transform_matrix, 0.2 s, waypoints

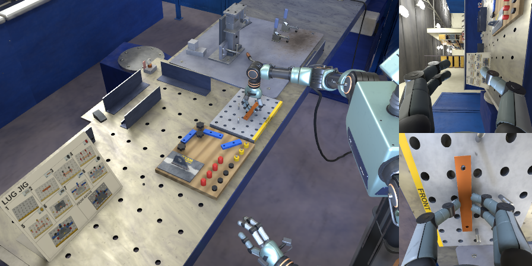R 396 -667 40, 0 0 -100, 86 -51 0, 17, tips 0 -17 144, 12 17 146, -12 17 146. L 501 199 256, 65 -76 2, 5 2 -100, 55, tips 0 37 145, 12 -35 146, -12 -35 146. Base. Camera 589 884 1283, 4 -74 -67, -100 -3 -3
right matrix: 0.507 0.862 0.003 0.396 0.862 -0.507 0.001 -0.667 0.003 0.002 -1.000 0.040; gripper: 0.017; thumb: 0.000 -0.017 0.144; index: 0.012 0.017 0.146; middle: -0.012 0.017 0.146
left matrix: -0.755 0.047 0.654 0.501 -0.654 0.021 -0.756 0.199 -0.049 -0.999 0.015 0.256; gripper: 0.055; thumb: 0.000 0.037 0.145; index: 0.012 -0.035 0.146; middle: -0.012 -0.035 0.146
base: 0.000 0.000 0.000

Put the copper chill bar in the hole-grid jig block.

right matrix: 0.507 0.862 0.003 0.396 0.862 -0.507 0.002 -0.666 0.003 0.001 -1.000 0.036; gripper: 0.002; thumb: 0.000 0.008 0.133; index: 0.012 -0.002 0.138; middle: -0.012 -0.001 0.138
left matrix: -0.755 0.047 0.654 0.501 -0.654 0.020 -0.756 0.199 -0.049 -0.999 0.016 0.256; gripper: 0.056; index: 0.012 -0.036 0.146; middle: -0.012 -0.036 0.146
